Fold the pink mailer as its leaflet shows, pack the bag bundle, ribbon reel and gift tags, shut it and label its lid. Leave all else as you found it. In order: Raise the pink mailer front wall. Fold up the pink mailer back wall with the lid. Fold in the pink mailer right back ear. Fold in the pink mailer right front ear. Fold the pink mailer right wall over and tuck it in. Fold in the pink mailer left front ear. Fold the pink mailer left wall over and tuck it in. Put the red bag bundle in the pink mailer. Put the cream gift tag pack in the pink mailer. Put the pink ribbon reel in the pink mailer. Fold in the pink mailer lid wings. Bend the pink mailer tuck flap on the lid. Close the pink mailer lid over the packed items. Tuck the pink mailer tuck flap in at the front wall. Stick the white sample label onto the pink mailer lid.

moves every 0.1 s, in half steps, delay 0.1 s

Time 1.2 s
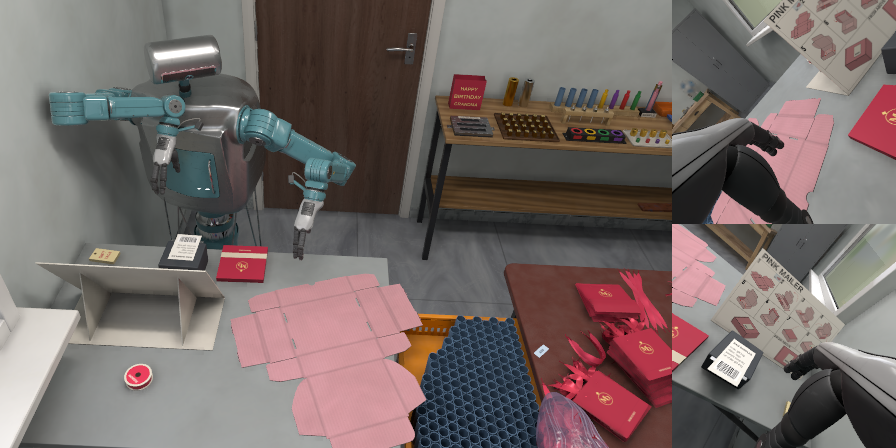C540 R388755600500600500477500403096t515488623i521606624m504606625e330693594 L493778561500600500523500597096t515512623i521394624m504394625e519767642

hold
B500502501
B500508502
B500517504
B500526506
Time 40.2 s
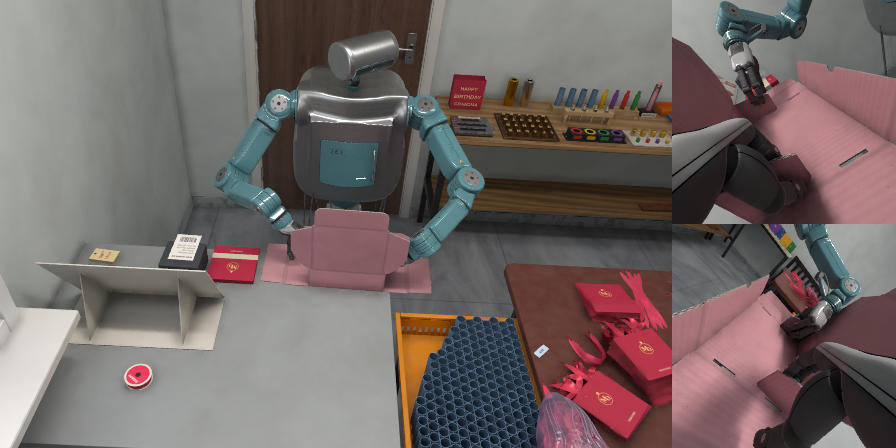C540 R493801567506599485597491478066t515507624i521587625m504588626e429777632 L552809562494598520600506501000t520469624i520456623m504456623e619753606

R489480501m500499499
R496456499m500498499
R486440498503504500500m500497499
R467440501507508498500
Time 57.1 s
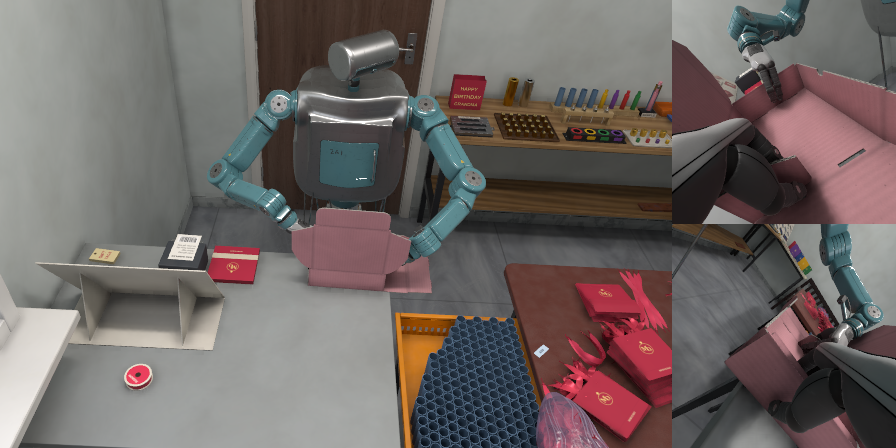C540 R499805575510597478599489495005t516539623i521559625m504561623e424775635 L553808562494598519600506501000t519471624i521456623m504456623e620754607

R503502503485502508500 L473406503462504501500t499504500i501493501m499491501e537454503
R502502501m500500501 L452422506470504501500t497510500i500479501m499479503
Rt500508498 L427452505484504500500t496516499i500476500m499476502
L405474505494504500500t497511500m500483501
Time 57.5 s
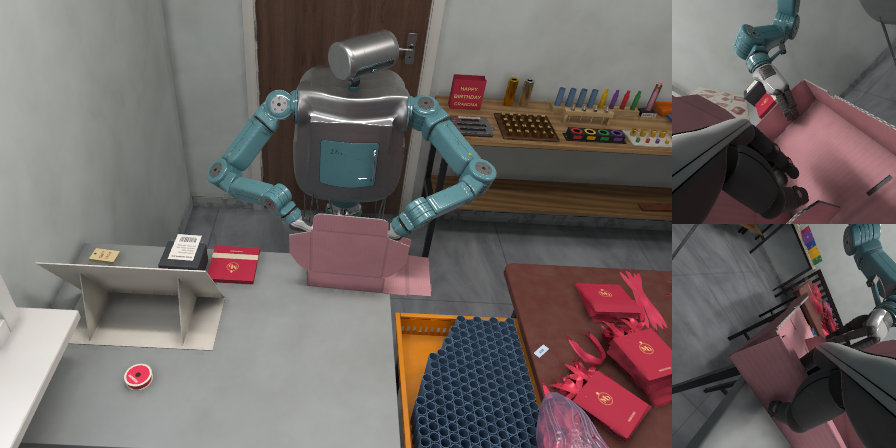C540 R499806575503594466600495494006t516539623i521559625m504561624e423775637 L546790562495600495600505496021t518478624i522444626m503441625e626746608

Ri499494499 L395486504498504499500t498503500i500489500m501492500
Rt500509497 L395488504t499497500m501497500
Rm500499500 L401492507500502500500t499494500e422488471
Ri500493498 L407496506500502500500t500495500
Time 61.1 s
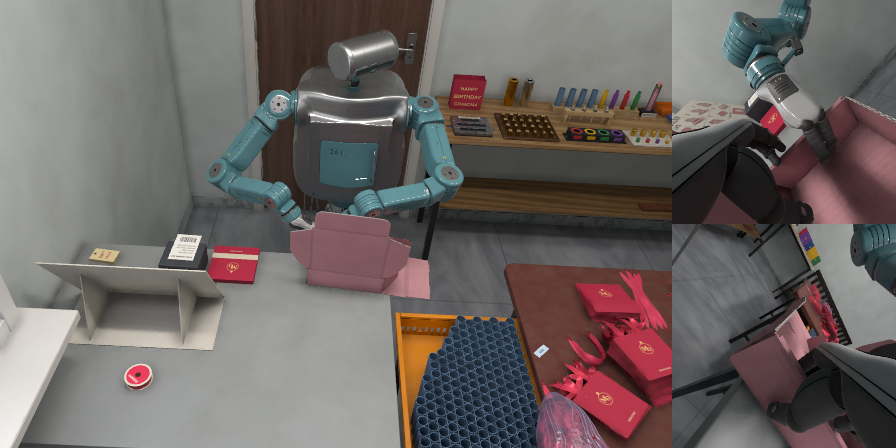C540 R499802576503596471600495494010t516537624i521561626m504562624e423774635 L513788562495600492600504492070t515492624i521401625m504414625e601743597

R531434501540498503500t500490500i500508500m500507501 L604500472492502501500
R557454505531492504500i500506500m500505501 L604500472490500499500
R573494505519486503500t499494500m500502500 L603500473490500499500e569494528
R574532504506484502500 L603500473492502501500e564492530
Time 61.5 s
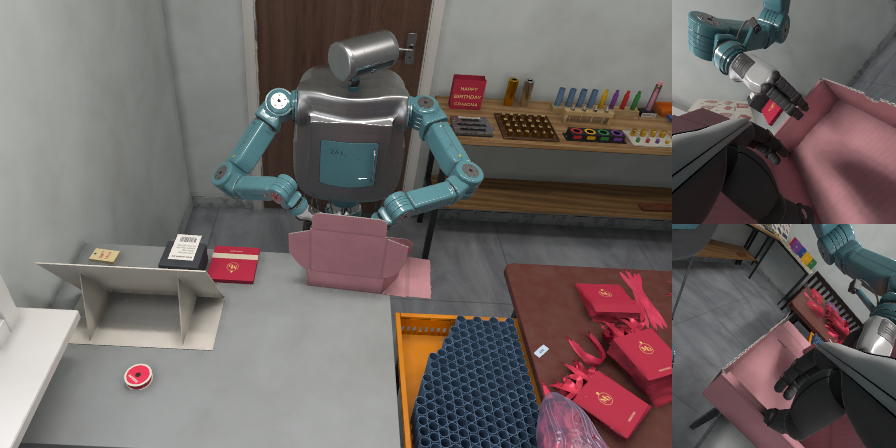C540 R506790577501600497600499494026t516528624i521568625m504569625e432768621 L535787556495599485600504491066t515493624i521412626m504413625e617744602

R551564502502490501500 L603502473492502501500
R527580500 L596510475492502501500
R510578498 L566538486
R506562500 L531566498497500497500
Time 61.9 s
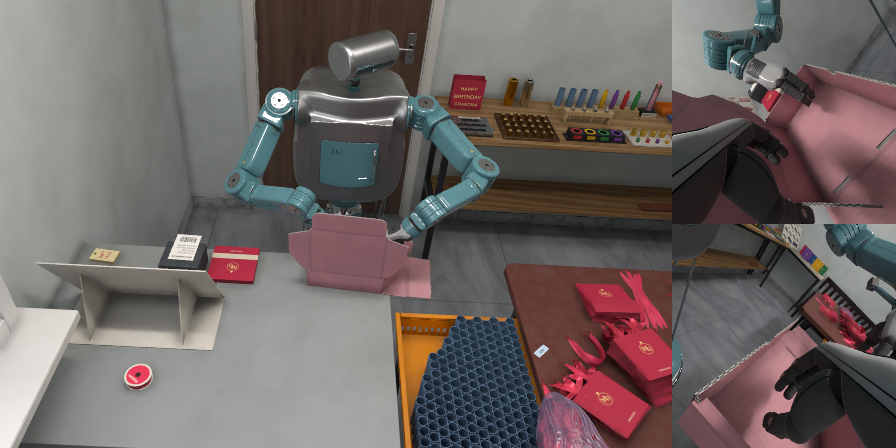C540 R517801578500600501600500501029t515525624i521569626m504569625e441772619 L556787551494597478599504489066t515493624i521413626m504413625e629744609

R503544500 L505578510498496499500
R500530500 L487570518499490502500
R497524500 L469546529500482506500e508518512
L453522533500476506500
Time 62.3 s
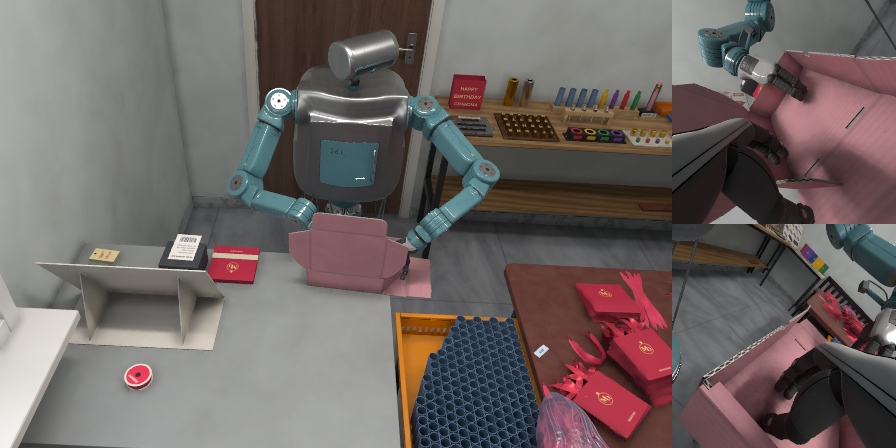C540 R518809578501600500600499501029t515524624i521568625m504569625e442775621 L559801552495597476600504492066t515493624i521413626m504413625e631750612

Rt500502500i500499500 L437506530500480506500
Rt501506500i500497500m500498500 L426502521502490504500
Rt501508499i500496499 L425502506501508498500
L430504495501526493500
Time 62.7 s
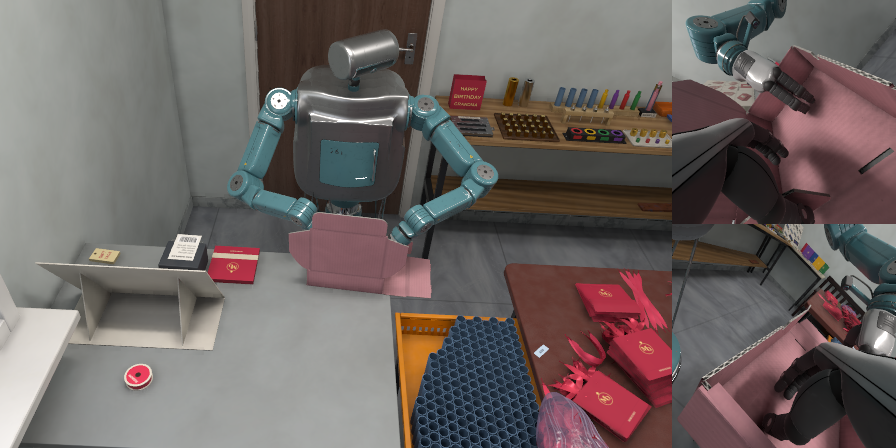C540 R518809578500600500600500501029t515524624i521567625m504569625e443775621 L549804558494597476600507505066t515494624i521413626m504413625e630752612

Rt500507499 L442504484499536492500
Rt500505499i499500500 L453504478498538490500
Rt500504500 L466504475498532493500t500498500
Ri500502501 L479502479500522494500
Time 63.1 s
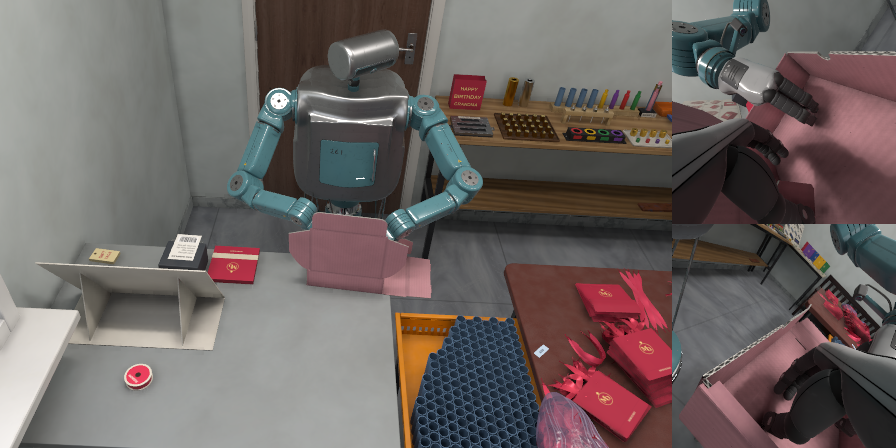C540 R518809578499600500600501501025t516525624i521564624m504568625e443775621 L534805556495597477599501483067t515494624i521413626m504413625e615752604

Rt500503500 L501500493500500500500
L522498511500480506500
L546498524501464508500e579498532
Rt499502500i500503500m500501500 L561498527502458510500e591494542
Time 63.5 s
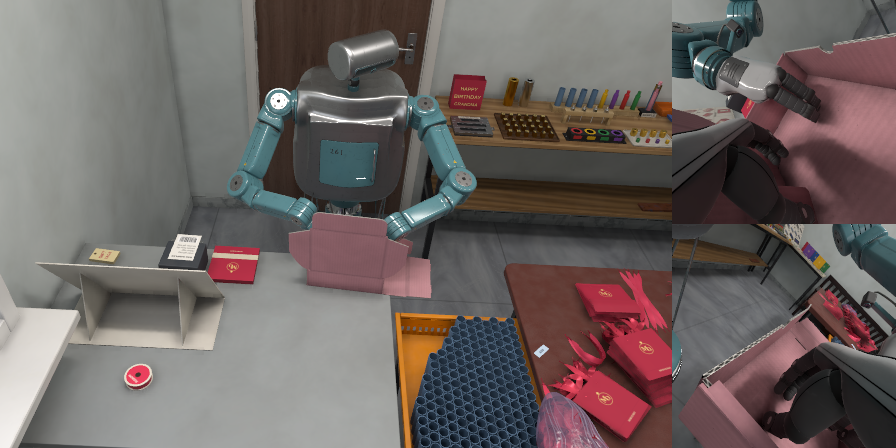C540 R518809578500600500600500501025t516525624i521564624m504567625e443775621 L534804555495597477598501481065t516493624i521413626m504413625e614752604

Rt499501500 L574496528506464511500e588494548
Ri500503501 L580496533512474508500t500501500
Rt499502501 L574496552523486504500
Rt500504500i500500501m500500501 L566494571530494502500
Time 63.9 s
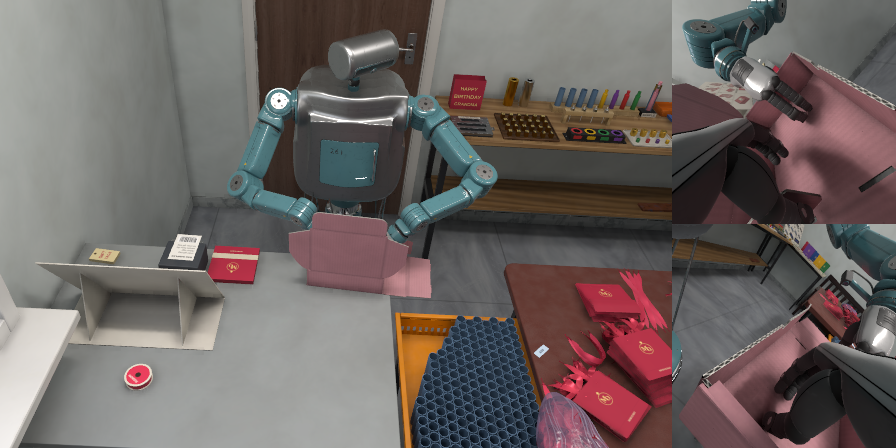C540 R518809578499600500600501501026t516525624i521565624m504567624e443775621 L548804562494598479600507507065t515493624i521413626m504413625e632751613

L570494569528498501500
Ri500501500 L582494558523498501500
Rt499503500i500502500 L595494540513494501500
Rt499502500 L602496526506492500500
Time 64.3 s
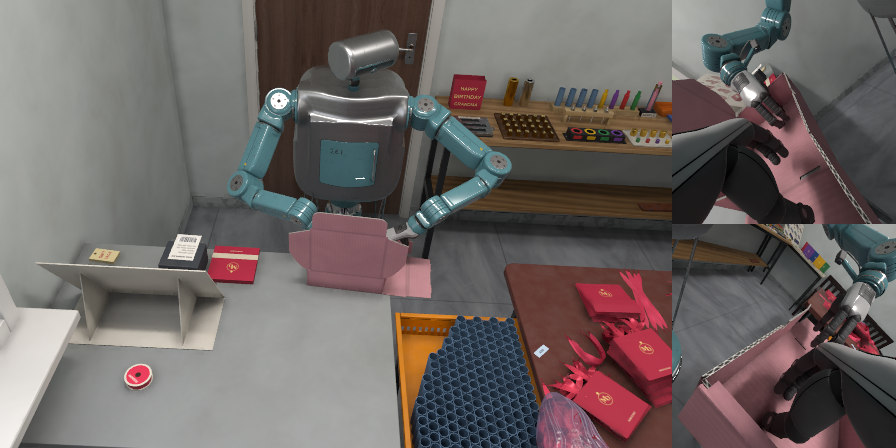C540 R518809578500600500600500501026t516525624i521564625m504568625e443775621 L564802577493600497599507512066t515493624i521413626m504413625e645748624

Ri500503500m500501500 L605496520503490500500
Rt499501500i500502501 L606496518502490501500
L604498524500490500500
Rt499502500 L596502533501492498500
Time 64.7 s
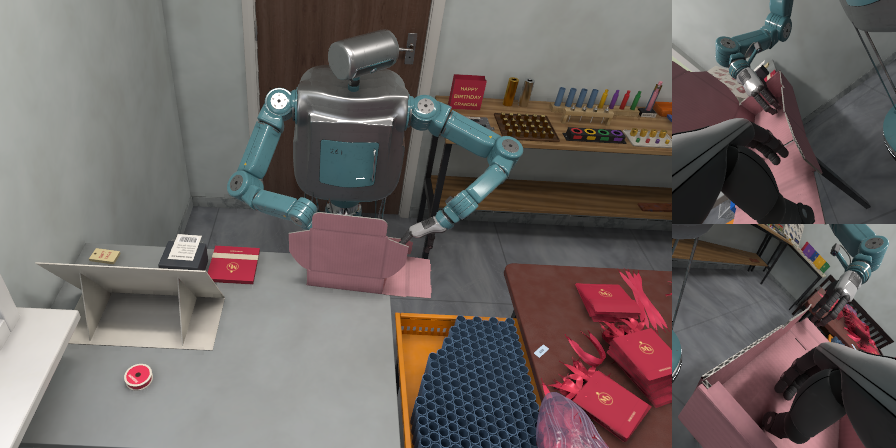C540 R518809578500600500600500501027t516525624i521566625m504568625e443775621 L586801583492600499598508519066t515493624i521413626m504413625e656742640

L559510560501498498500
L518516582500502500500
Ri500502500 L479520585500506500500
L455520567
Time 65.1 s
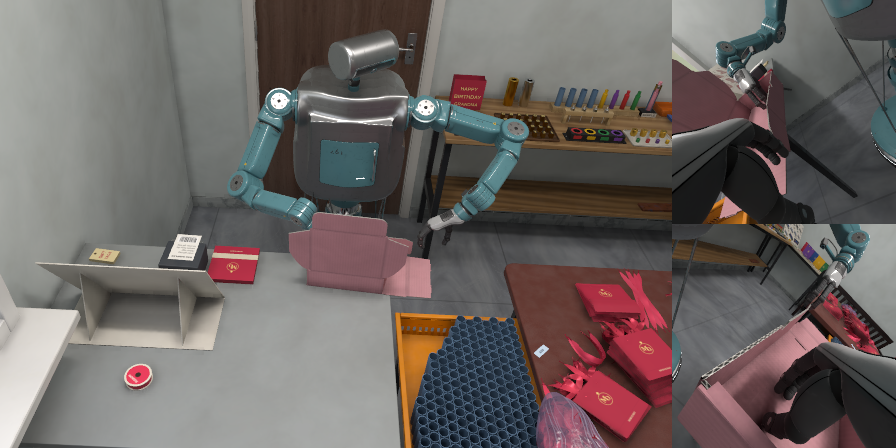C540 R518809578500600500600500501027t516525624i521565625m504568625e443775621 L599802595493600498597507521066t515493624i521413626m504413625e662734655

L444516512503504500500
Rt500503500i500501500m500499500 L446508458e482538442
Rt500504500i500499500 L459502425
Rt500505499 L472498414
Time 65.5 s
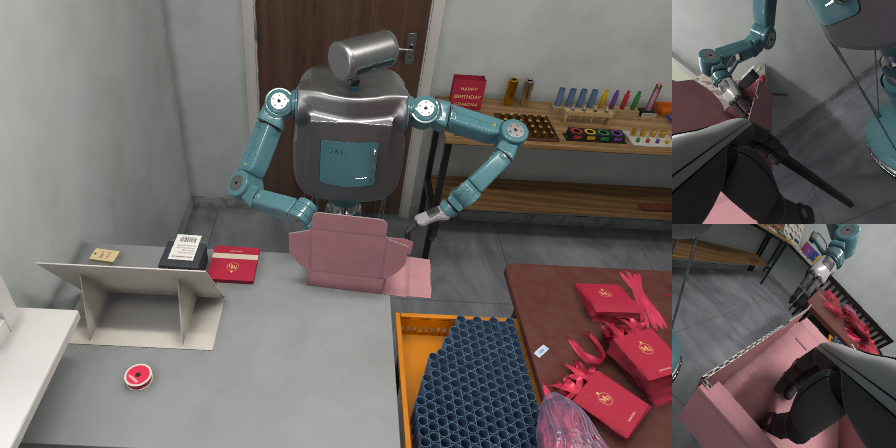C540 R518809578500600500600500501027t516525624i521566624m504568625e443775621 L588805599493600499598507519066t515493624i521413626m504413625e661737652

L465498416
Rm500499500 L454498422
L436498439
L423500457m499500500
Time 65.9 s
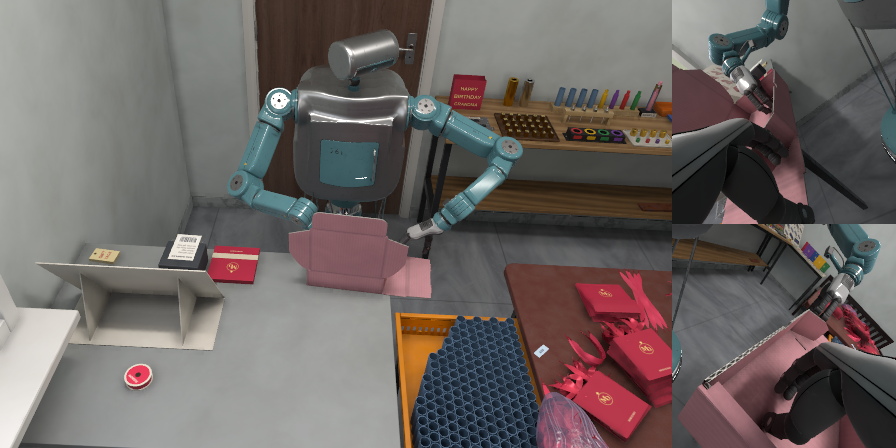C540 R518809578500600500600500501027t516525624i521566624m504568625e443775621 L582805584493600500598507518065t515493624i521413626m505413625e654744637

L415502482e460516446
L415502503
L421502527
L432504541
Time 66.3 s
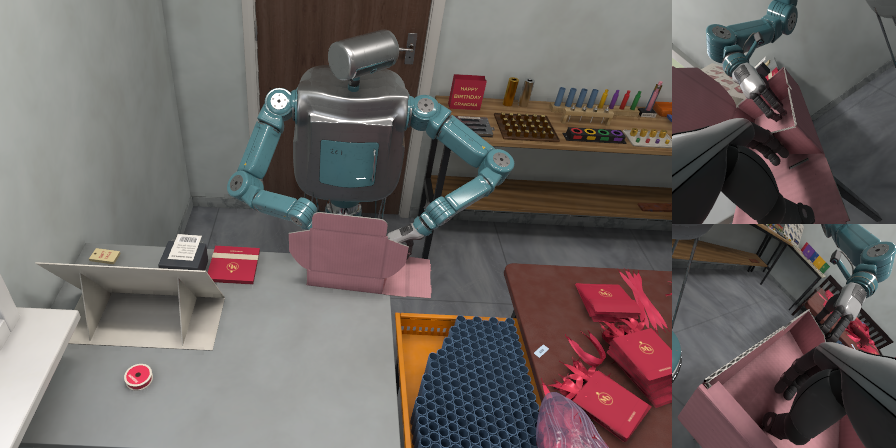C540 R518809578500600500600500501027t516525624i521566624m504568625e443775621 L564805578493600500598507519065t515493624i521413626m504413625e645748625

L452504546
L474504536
L500502506
L524500476
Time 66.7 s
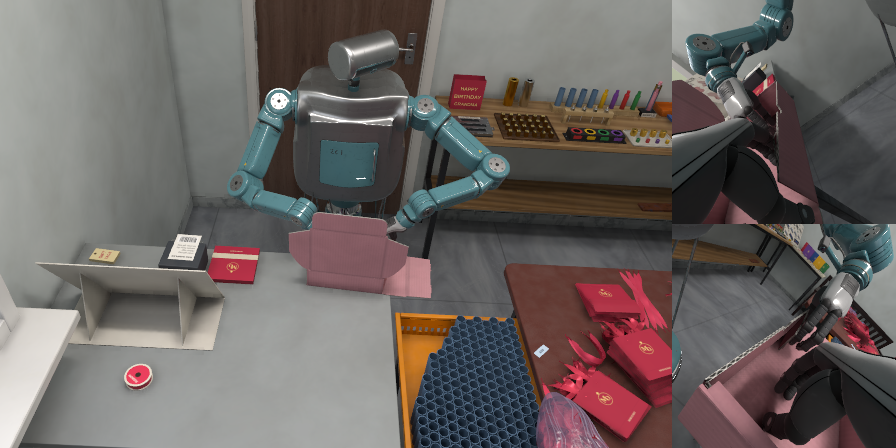C540 R518809578500600500600500501027t516525624i521566624m504568625e443775621 L553805586493600499598507519065t515493624i521413626m504413625e642751623

L545498454
L560498449
L573500462499500502500
L579500479499498504500
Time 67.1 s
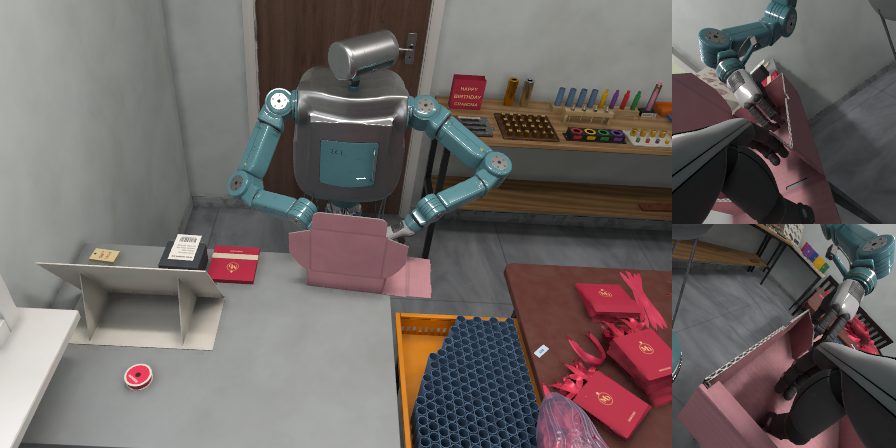C540 R518809578500600500600500501027t516525624i521566624m504568625e443775621 L559804580493600499598507519065t515493624i521413626m504413625e644749625

L592500495497496513500
L597502505496494520500
L587502510496494520500e541478565
L568502507495494517500
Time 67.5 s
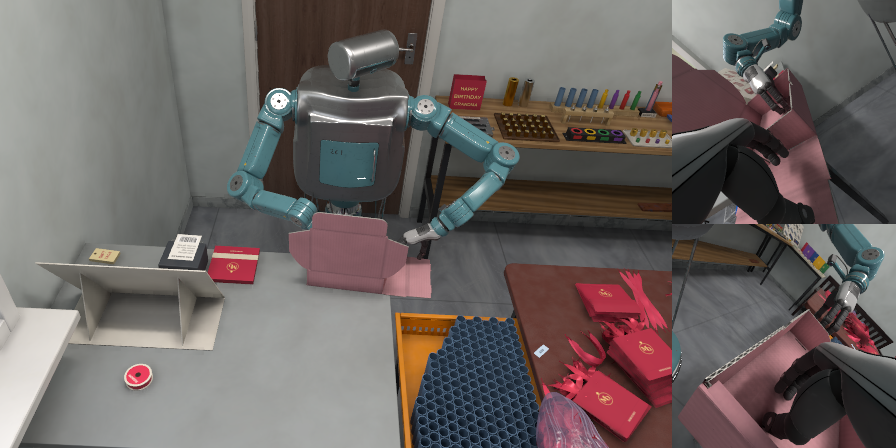C540 R518809578500600500600500501027t516525624i521566624m504567625e442775621 L577804577486599497597514520065t515493624i521413626m504413625e653746637

L538502502
L513502501500500503500
hold
hold
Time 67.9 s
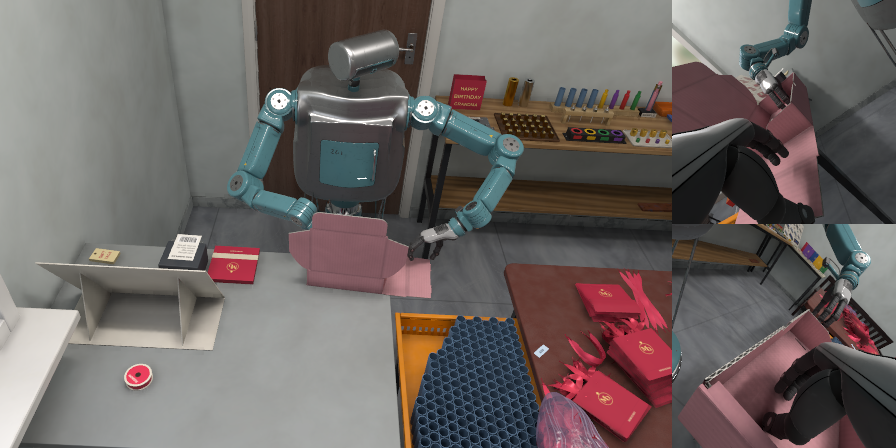C540 R518809578500600500600500501027t516525624i521566624m504567625e442775621 L589804579476597494594525523065t515493624i521413626m504413625e657744643

hold
hold
hold
L498502499
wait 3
L518508510498496511500
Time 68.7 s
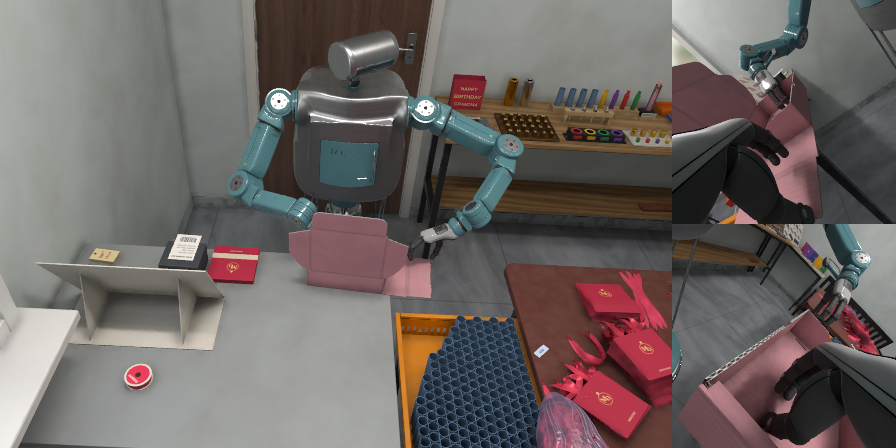C540 R518809578500600500600500501027t516525624i521566624m504567625e442775621 L588804579476597494594524523065t515493624i521413626m504413625e657744643

L538514523495494524500
L556518533490490536500
L562520536489488540500
L553518528488488535500e507508546
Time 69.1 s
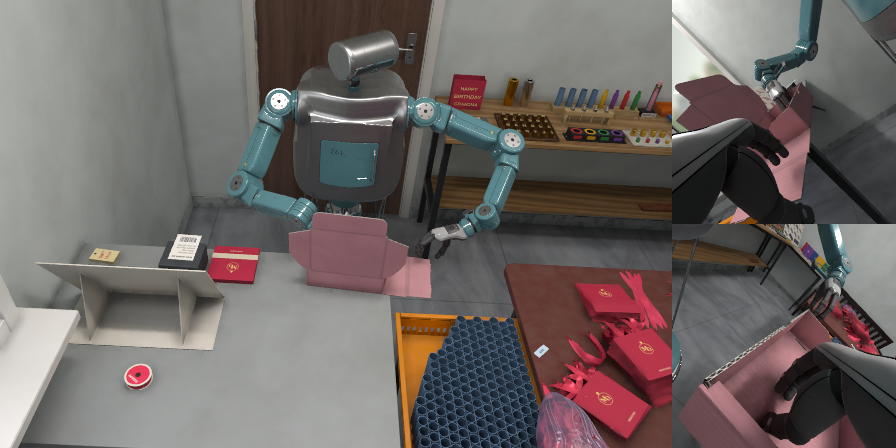C540 R518809578500600500600500501027t516525623i521566624m504567625e442775621 L596806585459590488586543526065t515493624i521413626m504413625e659743651

L535514517490492526500e498530538
L528514517492494522500e493546542
L530518518494494522500e489552540
L528538517492494527500e473580534
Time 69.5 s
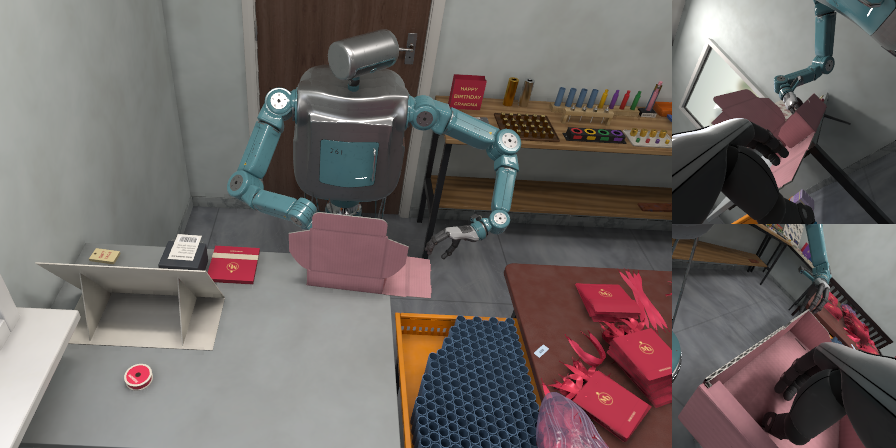C540 R518809578500600500600500501027t516525623i521566624m504567625e443775621 L603809589443579478574561527065t515493624i521413626m504413625e660748660

L524566513488494535500e445616524
L510586506487496536500e419634501
L493592496488498532500e403624471
L474578488492500525500e405596451
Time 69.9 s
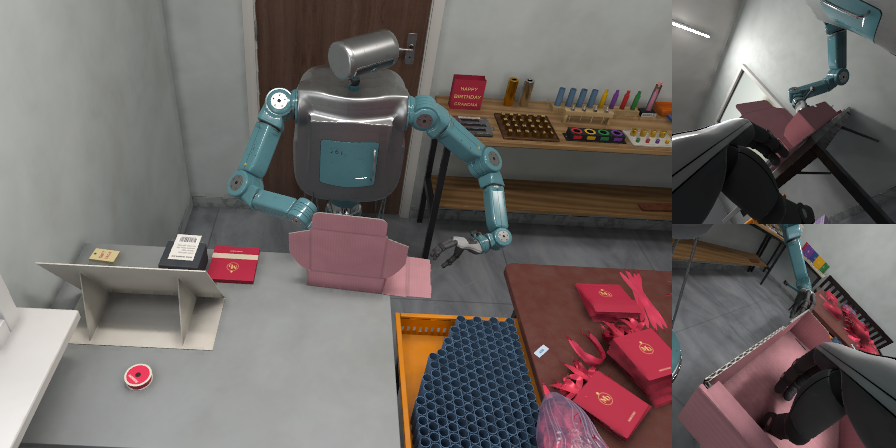C540 R518809578500600500600500501027t516525624i521566624m504567625e443775621 L607822591427561470556579523065t515493624i521413626m504413625e649770665

L460540479495502514500e432556462
L461500474e466526487
L479472482e498506514
L495454490501502496500e515494529
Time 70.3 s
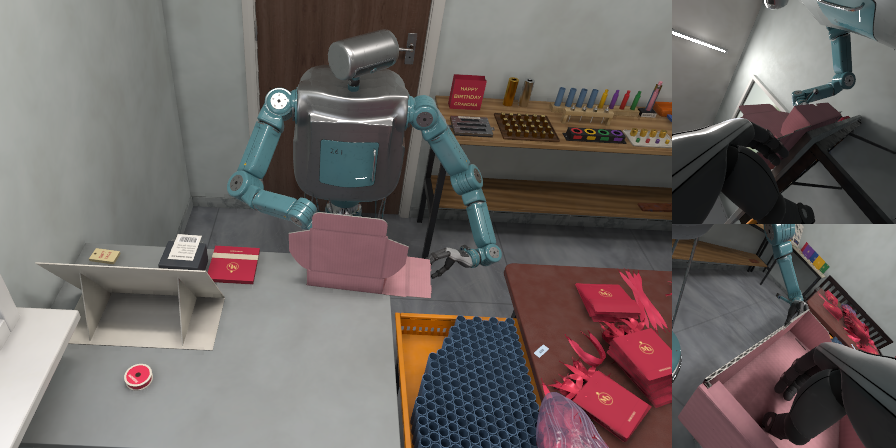C540 R518809578500600500600500501027t516525623i521566624m504567625e443775621 L600827587421552468548585520065t515493624i521413626m504413625e635784658

L501448496502502494500m501500500e518490531
L498444496502502494500e516488527
L494440495502504494500
L488436492504506493500m500499500
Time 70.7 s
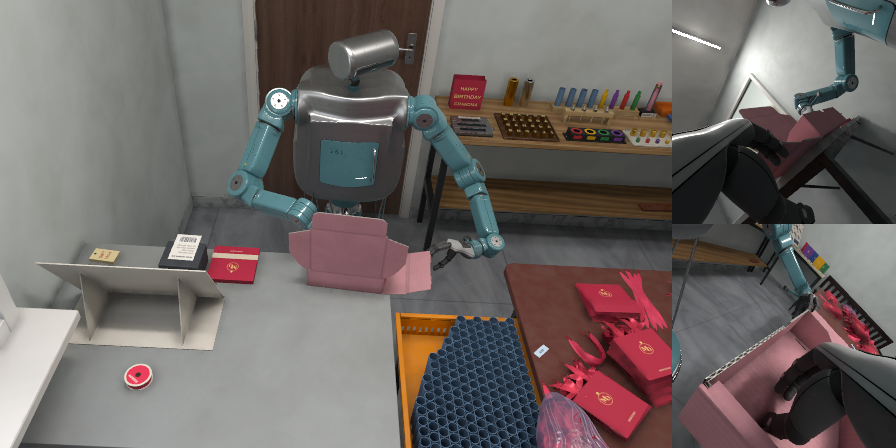C540 R518809578500600500600500501027t516525623i521566624m504567625e443775621 L600818587423556470552583521065t515493624i521413626m504414625e638782664

L481436489504508493500
L472436481502512491500m500498500
L463436470502516491500
L453436462502520494500
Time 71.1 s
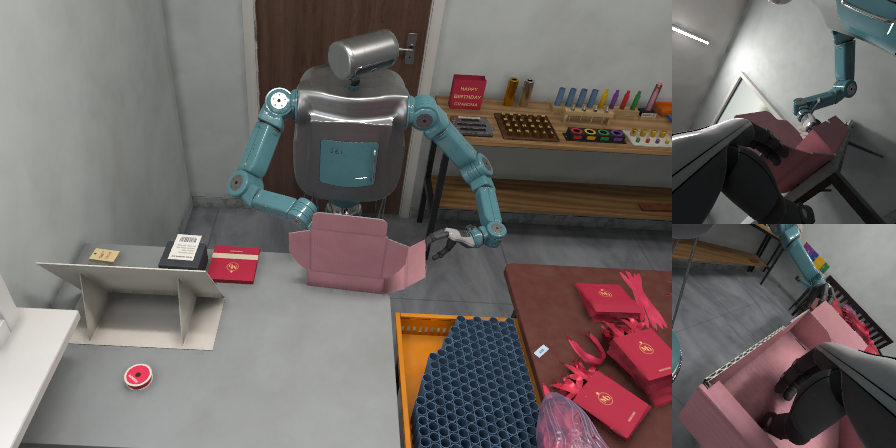C540 R518809578500600500600500501027t516525624i521566624m504567625e443775621 L595802584425562477559579518065t515493624i521413626m504414625e643777665

L445442457502522494500e500486431
L439450457501522493500m499497500e491488426
L435458459501520493500e479492426
L432466462501518493500e473496431
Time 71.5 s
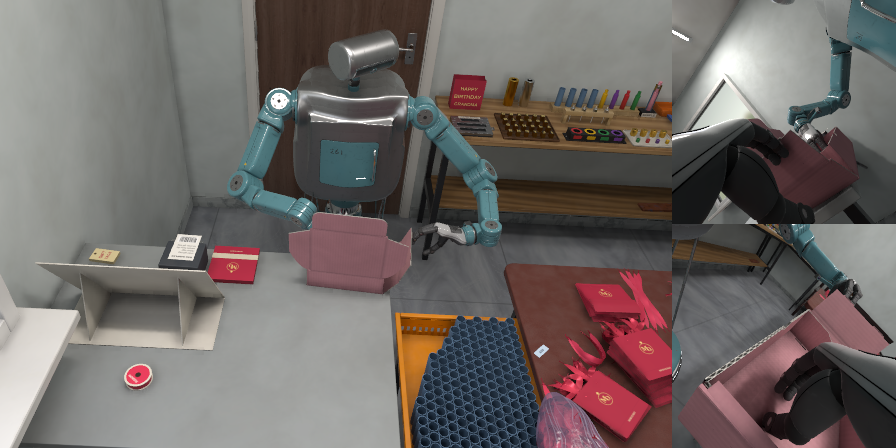C540 R518809578500600500600500501027t516525624i521566624m504567625e443775621 L583791576426566490565575509065t515493624i521413626m504413625e643774651

L434476466501514490500m500500501
L436486473501510487500m500501500
L435490483502508486500
L434498490501504480500
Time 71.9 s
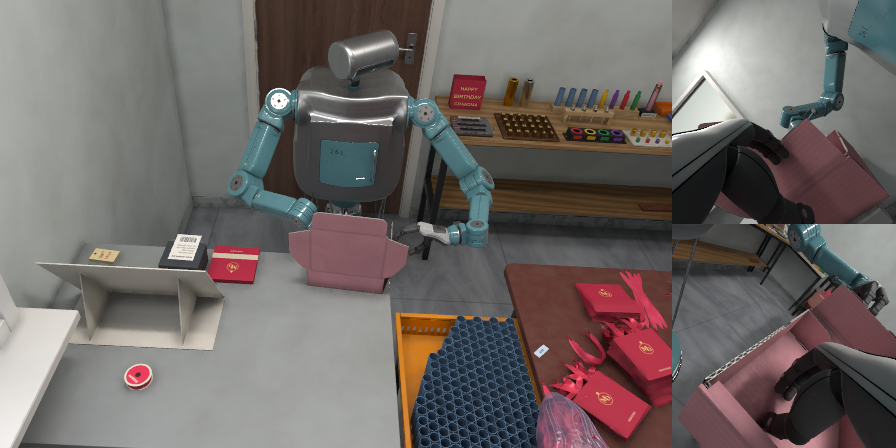C540 R518809578500600500600500501027t516525624i521566624m504567625e443775621 L569786570430572498572570503065t515493624i521414626m504412626e637773638

L433508497500502473500m500501500
L441518504499500467500
L454526505499500467500i499497499
L469526502500498473500i499496499
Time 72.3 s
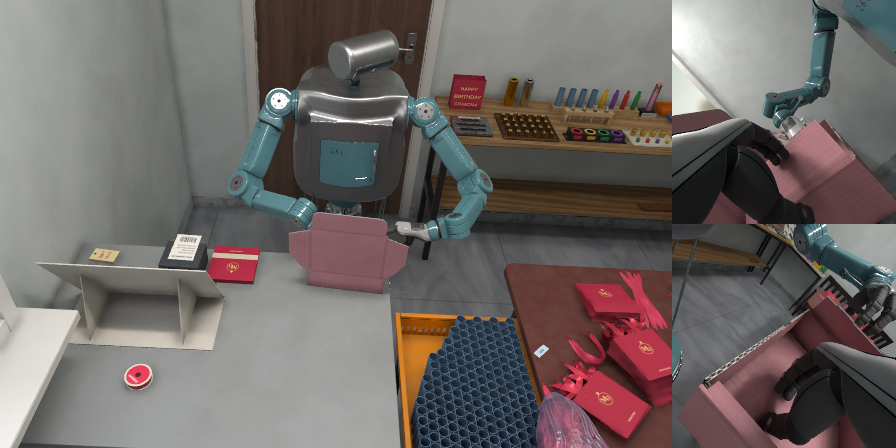C540 R518809578500600500600500501027t516525624i521566624m504567625e443775621 L557788570447584499584553502064t515493624i521415626m504413625e634771631

L484518500
L497508497501500496500i500498500
Li501501501
Lm500499500
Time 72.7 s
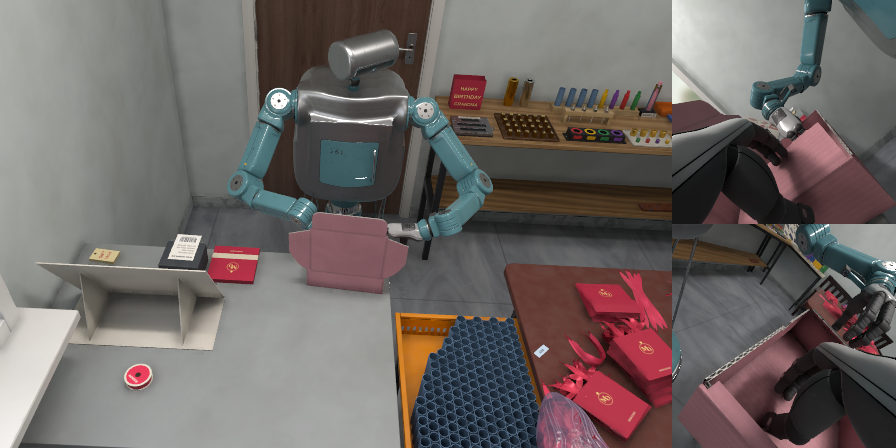C540 R518809578500600500600500501027t516525624i521566624m504567625e443775621 L555791571454589499589546502066t515493624i521412625m504414625e633770629

L497508497500500497500t500496500i500505500m500503500
L487526491501504487500t500494500i500505500m500505500
L479544484501508477500i500505500
L486546485500506473500t500495500i500505500m500505500
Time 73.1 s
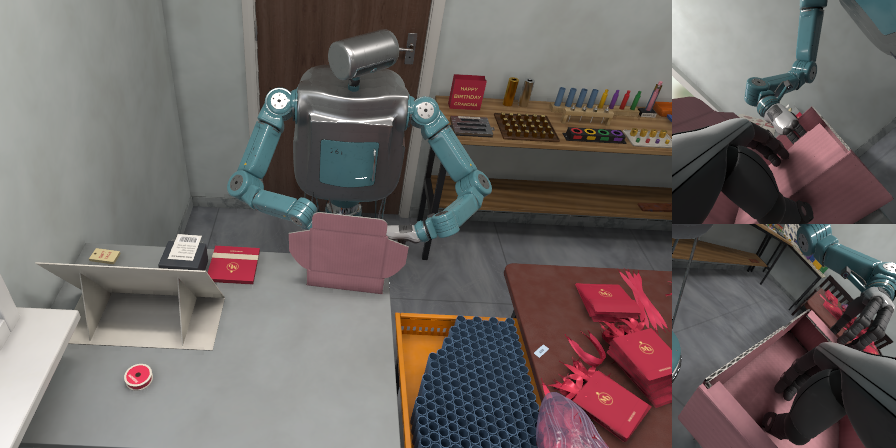C540 R518809578500600500600500501027t516525623i521566624m504567625e443775621 L553794570459591500591541500058t515489624i521416625m504416625e632770627

L495540493500504473500t500501500i500505500m500505500e489486477
L498532499501504477500t500501500i500505500m500499500
L501526498500506479500i500505500
L503522500499506480500t500494500i500503500m500502500
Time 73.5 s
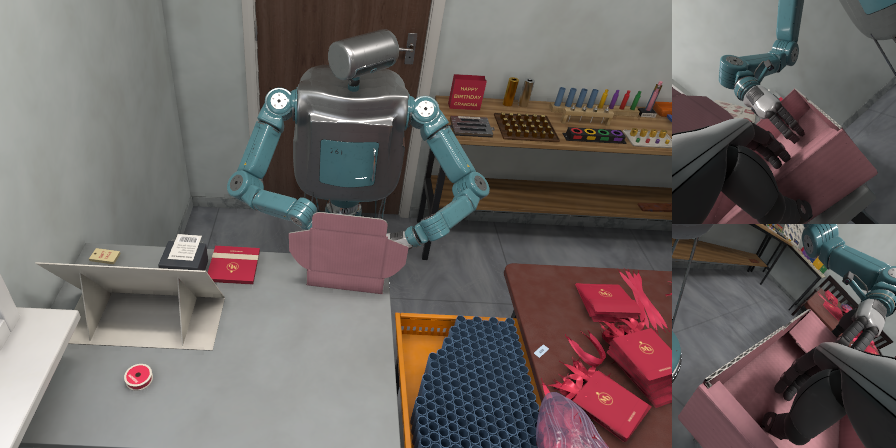C540 R518809578500600500600500501026t516525623i521566624m504567625e443775621 L552802569476597502597524497054t515489624i521422625m504419625e628767621

L503516500499504480500t500492500i500503500
L503512500499504480500i500503500m500504500
L504510498500504482500t500494500i500504500m500504500
L506508500499506483500t500495499i500505499m500504500
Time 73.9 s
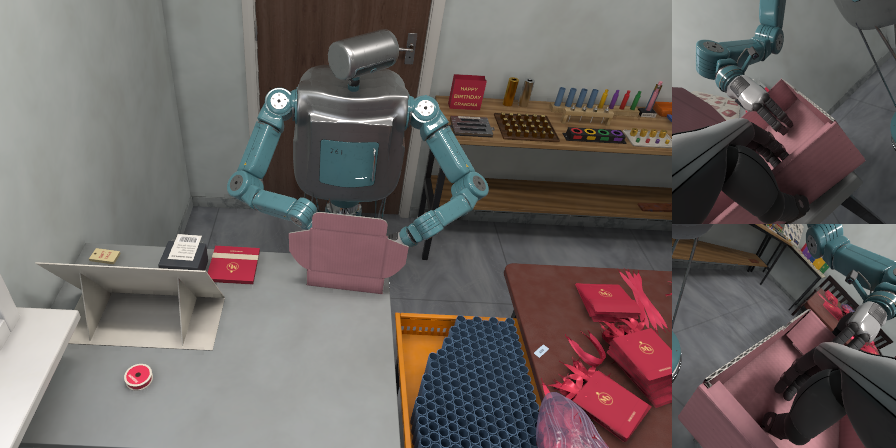C540 R518809578500600500600500501026t516525623i521566624m504567625e443775621 L553804569490600501599510493044t515482624i521424625m504422625e627766618

L506508500499506486500t500496499i500505499m500504500
L506508500498504487500t500496500i500505500m500503500
L506506500501504490500i500505500m500503500
L507506501t500498500i500505500
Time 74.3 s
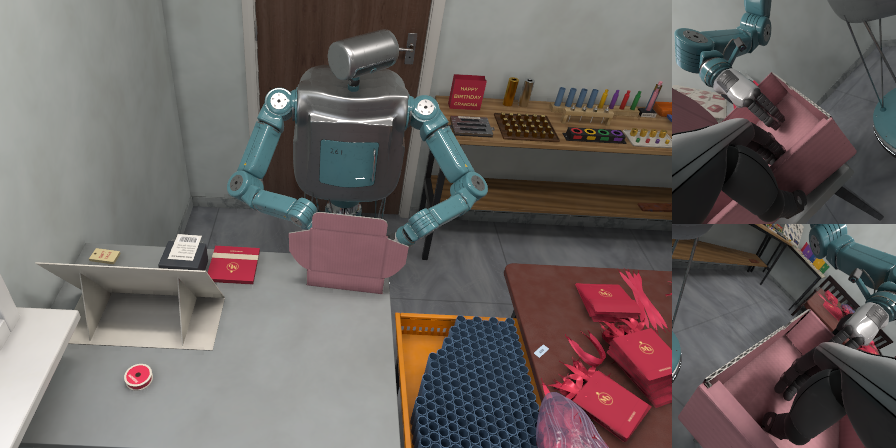C540 R518809578500600500600500501026t516525623i521566624m504567625e443775621 L555806569500600500599500490036t516477624i521427625m504426625e625764616

L507506498t500497500i500506500m500503500
L508504499500500503500t500497499i500506499m500503499
L508500497501500508500t500497499m500503500
L508500497501500511500t500497499i500506499m500503500
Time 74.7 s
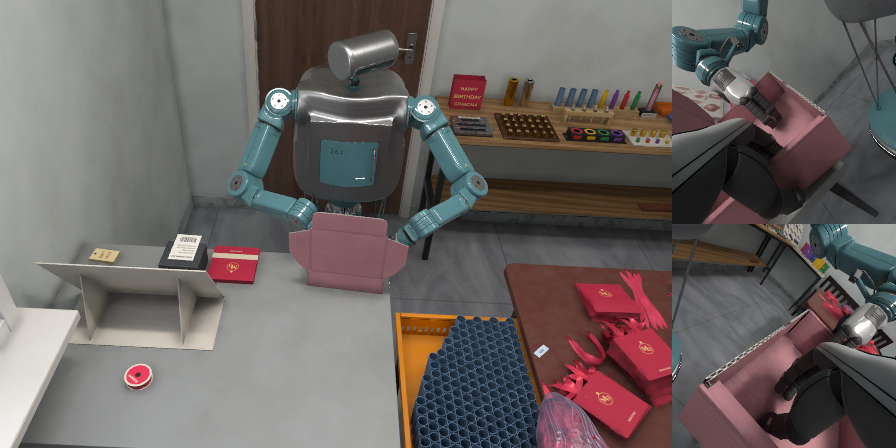C540 R518809578500600500600500501026t516525623i521566624m504567625e443775621 L556806569500600501599500489029t516474624i521430625m504429625e625764616

L508498497501500514500t500497500i500506499m500503500
L511498496502500515500t500496500i500507499
L511498496502500515500t500495499i500508498m500504499
L511498496501500514500t500495499i500510498m500505499
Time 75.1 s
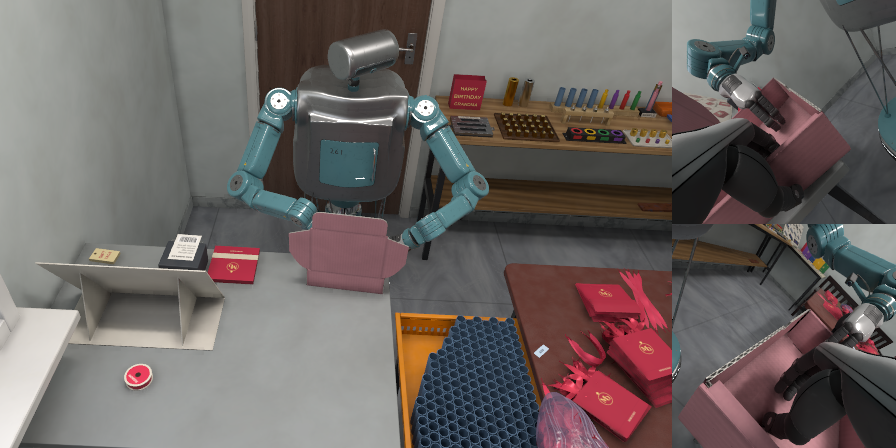C540 R518809578500600500600500501026t516525623i521566624m504567625e443775621 L557806569490600502599510489025t516470623i521430625m504430625e627765618

L510498495501500514500t500495499i500511498m500506499
L510498495502500515500t500495499
L510498495501498514500t500494498i500512497m500506498
L508498497501498508500t500492498i500513497m500507498
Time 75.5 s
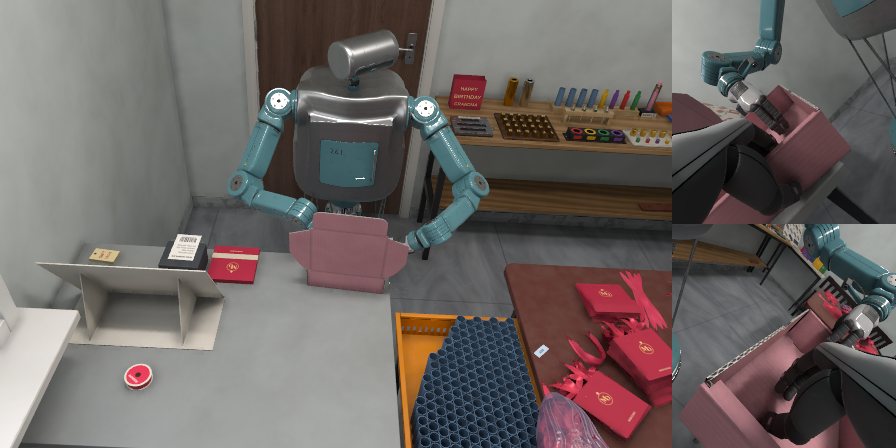C540 R518809578500600500600500501026t516525623i521566625m504567625e443775621 L557806569480598503597520489021t516467623i521432626m504431626e628767620

Lt500491498i499514497m500508498
Li499515496
Lt501489496m501508497
Lt501488496i500516495
L507496495t501487496m501509497
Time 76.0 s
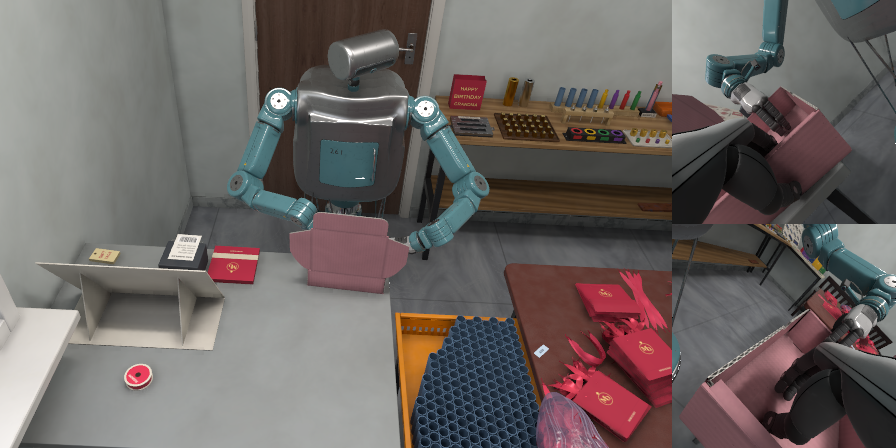C540 R518809578501600500600499501026t516526623i521567625m504567625e443775621 L557806569478598503597522489019t516466623i521432626m504432626e628767621

Li499517495
Lt501486495i499517494
Lt501485494i499518494m500509496
hold
